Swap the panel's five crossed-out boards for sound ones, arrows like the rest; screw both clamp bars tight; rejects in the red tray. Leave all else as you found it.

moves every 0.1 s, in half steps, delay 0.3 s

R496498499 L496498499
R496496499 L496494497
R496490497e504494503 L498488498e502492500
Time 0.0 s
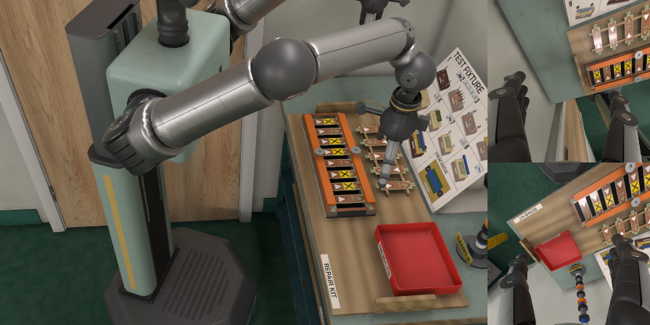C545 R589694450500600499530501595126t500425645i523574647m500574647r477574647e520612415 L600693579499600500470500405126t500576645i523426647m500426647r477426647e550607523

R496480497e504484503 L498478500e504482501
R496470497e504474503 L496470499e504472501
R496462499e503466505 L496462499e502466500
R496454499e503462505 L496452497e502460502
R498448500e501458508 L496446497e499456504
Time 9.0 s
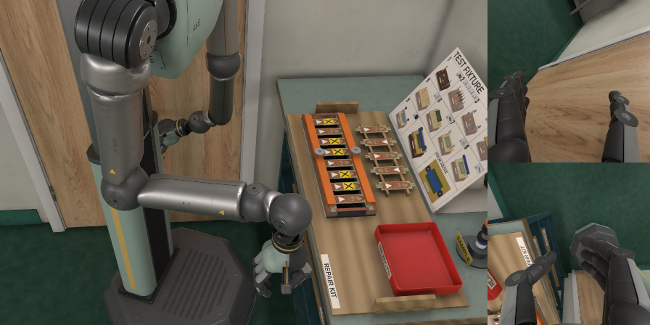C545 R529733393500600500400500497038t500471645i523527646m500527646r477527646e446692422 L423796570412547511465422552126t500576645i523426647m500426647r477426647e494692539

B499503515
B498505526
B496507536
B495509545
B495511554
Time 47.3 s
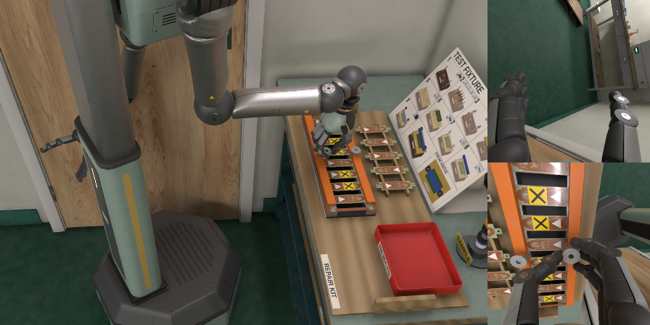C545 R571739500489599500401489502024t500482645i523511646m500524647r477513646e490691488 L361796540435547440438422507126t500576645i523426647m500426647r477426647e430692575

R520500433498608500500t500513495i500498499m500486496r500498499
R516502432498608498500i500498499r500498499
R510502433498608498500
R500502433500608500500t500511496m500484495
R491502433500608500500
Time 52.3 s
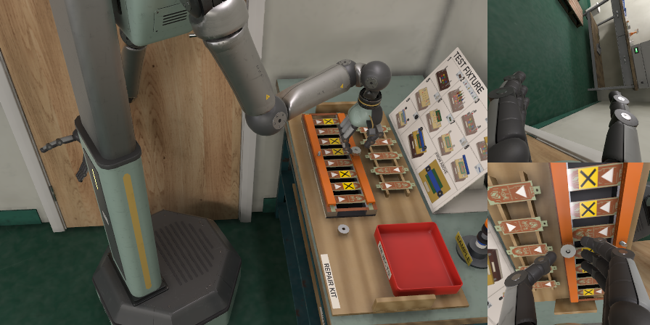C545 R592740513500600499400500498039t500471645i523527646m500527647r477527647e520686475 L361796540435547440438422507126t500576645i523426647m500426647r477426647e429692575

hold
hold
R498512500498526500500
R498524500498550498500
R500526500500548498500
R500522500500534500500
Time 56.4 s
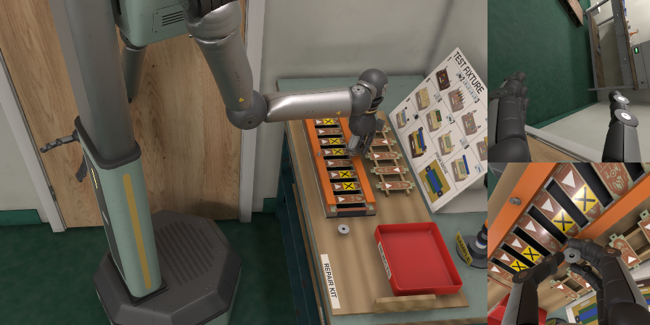C545 R592746512501600500539500592022t500485643i523508643m500524648r477508643e510689484 L361796540435547440438422507126t500576645i523426647m500426647r477426647e430692575

R504500501500388502500
R502500500500388502500e516494501
R502500502500390502500e505498497
R499500504500388500500e503498496
R498500502500388500500t500513495m500477493e505500497
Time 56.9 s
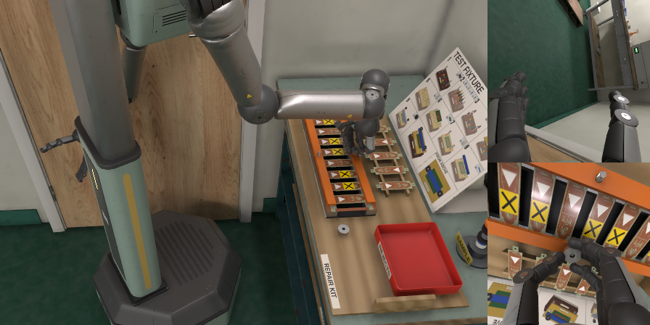C545 R593746512500600500437500578022t500486643i523507643m500525648r477507643e517686486 L361796540435547440438422507126t500576645i523426647m500426647r477426647e430692575

R498502502500386500500t500512495e502500498
R498502502500396502500i500501500m500478493e503500496
R498500500500436500500t500511496r500501501
R496500497500478500500m500479493
Ri500501501
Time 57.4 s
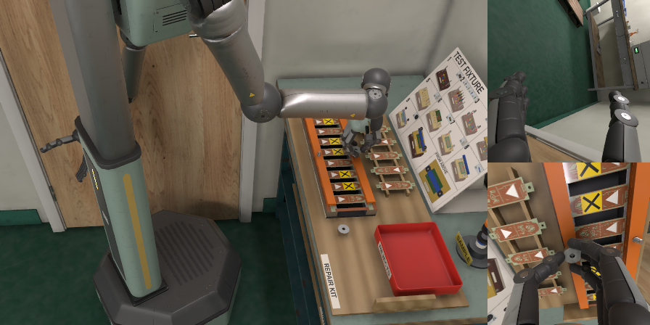C545 R593746513500600500401500483022t500485643i523507643m500525648r477507643e518686487 L361796540435547440438422507126t500576645i523426647m500426647r477426647e430692575

R498502498498500500500t500511496m500480494
Rt500510496r500501500
Ri500501500m500482495
Rt500507498m500487497
R497502495500502500500t500502499m500495499
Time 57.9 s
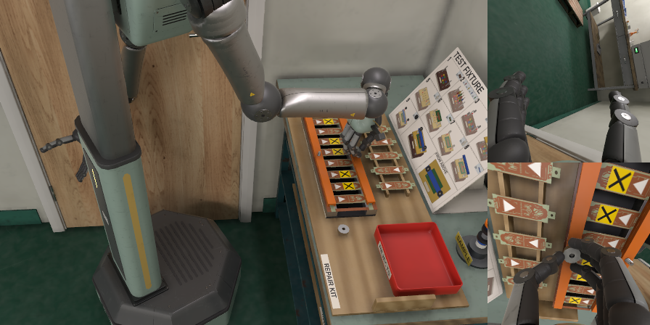C545 R593746513500600500406500465022t500484644i523509644m500524648r477508644e518686486 L361796540435547440438422507126t500576645i523426647m500426647r477426647e429692575

R493502494500504500500t500499500m500501500
R491502494500508500500
R491502494500512500500i500501500r500501500
R493500496500518500500t500501499i500502500m500502500r500502500
R495500497500530500500t500499499i500504500m500504500r500504500
R495500497500564500500t500495499i500510501m500506499r500510501
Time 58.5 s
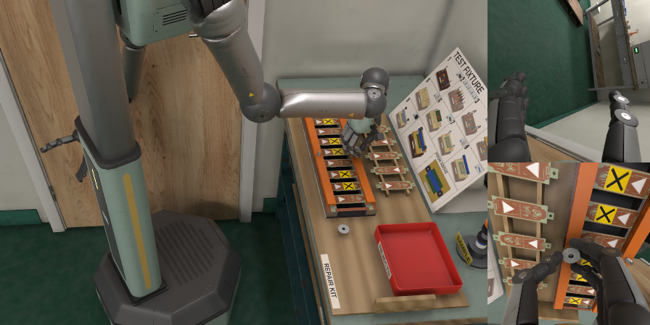C545 R593746513500600500405500469026t500481644i523510644m500525648r477509644e516686486 L361796540435547440438422507126t500576645i523426647m500426647r477426647e429692575

R496500499500596500500t500492500i500512502m500504499r500513502
R498500500498612500500t500492500i500511502m500501499r500512502
R498500500498614500500m500498499
R498498500500612498500t500499501i500504501m500496500
R498498500500612498500m500496500
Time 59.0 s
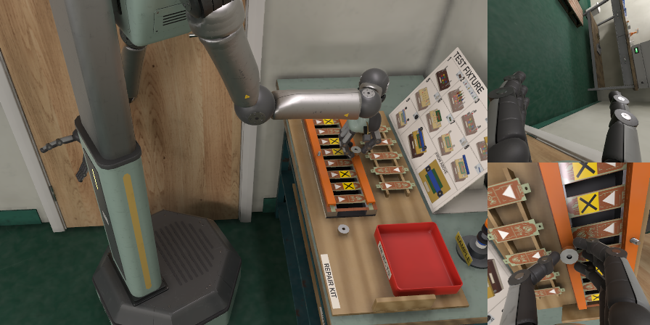C545 R592746513500600500403500525038t500475644i523520645m500530647r477519645e512688485 L361796540435547440438422507126t500576645i523426647m500426647r477426647e429692575

R498498500500612498500m500497500
R498498500498612498500r500501500
R498498500498610498500
R500498500500610498500
R500500498500610500500
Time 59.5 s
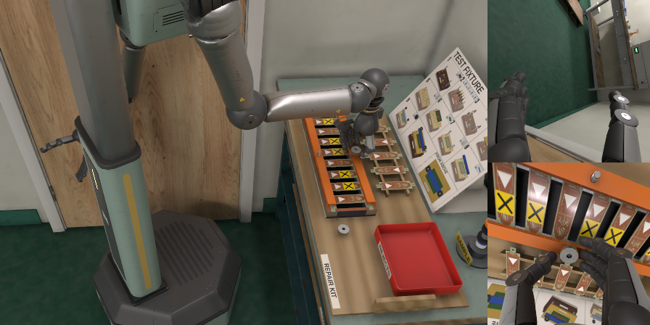C545 R592746513500600500476500597036t500472645i523525646m500526647r477524646e508689482 L361796540435547440438422507126t500576645i523426647m500426647r477426647e429692575

R498500498500612500500
R498498500500612498500
R498498500498610498500
R498498500498610498500
R500498498500610498500
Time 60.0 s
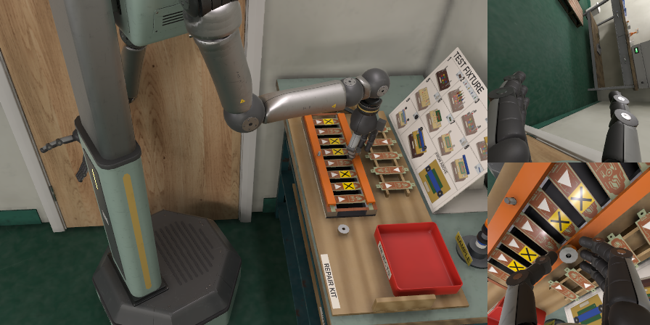C545 R592746513500600500574500568036t500473645i523525646m500526647r477525646e507690481 L361796540435547440438422507126t500576645i523426647m500426647r477426647e429692575

R500498498500612498500
R498498500500612500500
R496500499500612500500
R498498500498610500500
R498498500498610500500
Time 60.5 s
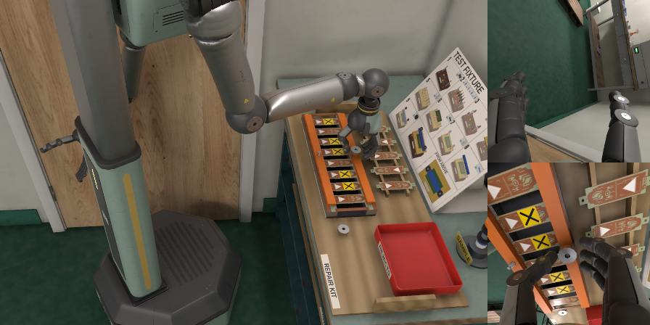C545 R592746513500600500595500468036t500473645i523525646m500526647r477525646e510689480 L361796540435547440438422507126t500576645i523426647m500426647r477426647e429692575

R498498498500612498500
R498498500500612498500
R498498500498610500500
R498500500498610500500
R500498498500612498500e509496504
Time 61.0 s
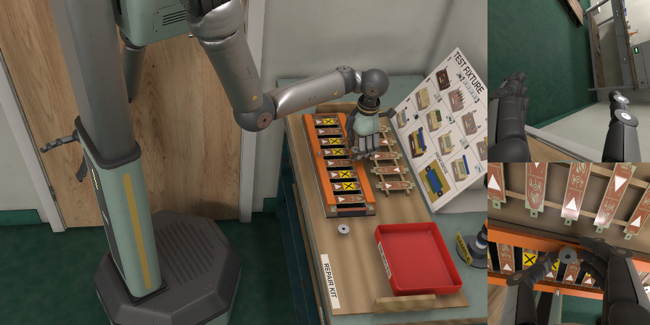C545 R592746513500600500518500402036t500473645i523525646m500526647r477525646e515687481 L361796540435547440438422507126t500576645i523426647m500426647r477426647e429692575

R498498500500612500500e498502500
R496498499500610500500e500500498
R498498498498610498500e502500500
R498498500498612498500e504498503
R498498500500612500500e507496506
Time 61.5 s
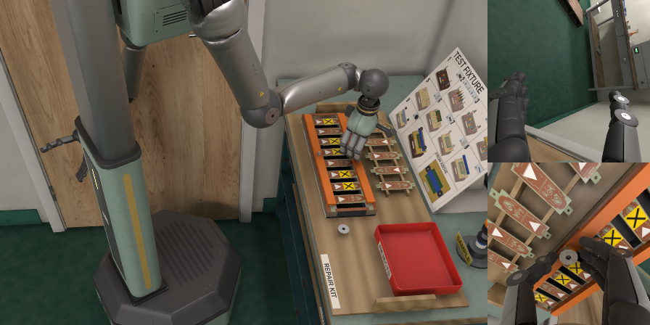C545 R592746513500600500423500436036t500473645i523525646m500526647r477525646e518687482 L361796540435547440438422507126t500576645i523426647m500426647r477426647e430692575

R500498500500604500500
R500498502500564500500
R498500500
R496500499500502500500
hold
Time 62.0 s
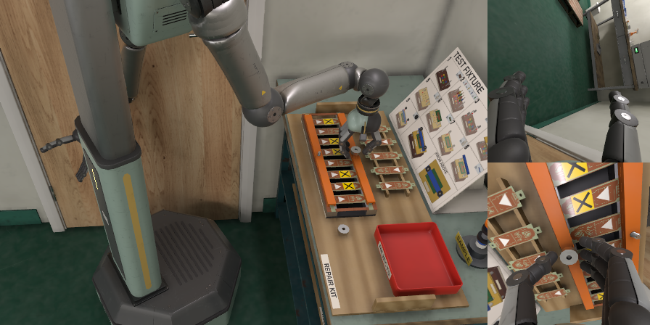C545 R592746513500600500405500530036t500473645i523525646m500526647r477525646e520685483 L361796540435547440438422507126t500576645i523426647m500426647r477426647e429692575

Rt500502500i500499500m500497500r500499500
R500498498500498500500t500506500i500495500m500494500r500495500
R502500498500496500500i500492500r500492500
R502500498500494500500t500505500i500495500m500494500r500496500
R502498498500490500500t500505500i500495500m500499499r500496500
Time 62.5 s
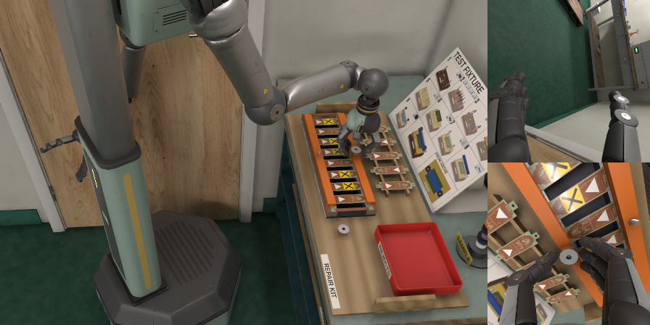C545 R592747513500600500406500533034t500473645i523524646m500525647r477525646e520685483 L361796540435547440438422507126t500576645i523426647m500426647r477426647e429692575

R502498498500482500500t500505500i500496500r500496500
R502498498500470498500t500504498i500498499m500495498r500498499
R500498500500436500500t500511495i500496498m500488497r500495498
R498498502500400500500t500517492i500493497m500484495r500493497
R498498502502386500500t500515494m500484496
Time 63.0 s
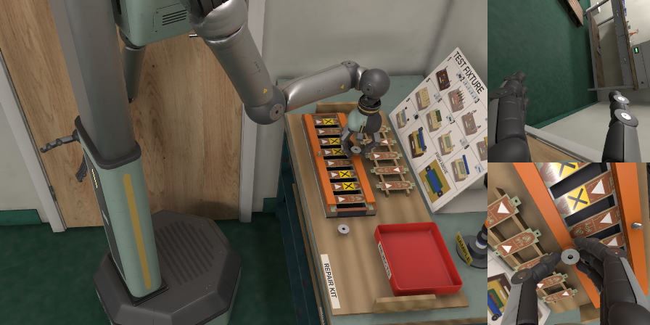C545 R593747513500600500403500522027t500480645i523516646m500525647r477517646e519686484 L361796540435547440438422507126t500576645i523426647m500426647r477426647e429692575

R497498504502382500500t500511495i500497499m500486496r500498499
R495496503500384500500t500512495i500499500m500484496r500499500
R493496503500382500500t500514494i500498500m500483495r500498500
R494498501502384500500t500515493i500498499
R494498499502382500500t500517493i500497499m500481494r500497499
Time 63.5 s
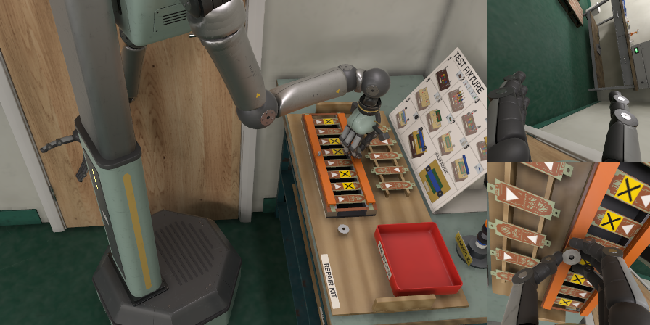C545 R593747514500600500426500433024t500483644i523510644m500524647r477511644e514688481 L361796540435547440438422507126t500576645i523426647m500426647r477426647e429692575

R492496498502382500500i500497499
R493496496502384500500
R495498497502384502500m500480494r500499500
R495498495500382502500r500499500
R495496495502384500500
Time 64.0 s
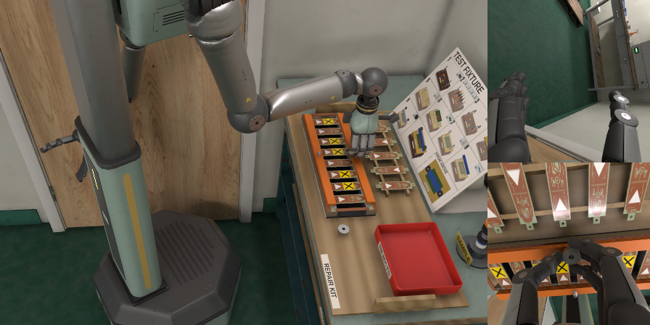C545 R592747514500600500528500404023t500484644i523507643m500524647r477508643e508689480 L361796540435547440438422507126t500576645i523426647m500426647r477426647e429692575

R497498493502384500500
R499498494502384502500
R499496494502386502500
R501498494500386502500
R501498494500384502500e518496514
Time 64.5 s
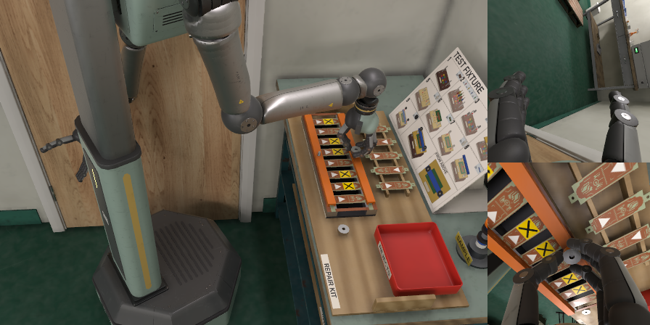C545 R591747513500600500599500484023t500484644i523506643m500524647r477507643e506690481 L361796540435547440438422507126t500576645i523426647m500426647r477426647e429692575

R503496495502382502500
R503498496502382502500
R505498497500384502500
R504496499500384502500
R504496499500384502500t500515494m500479493
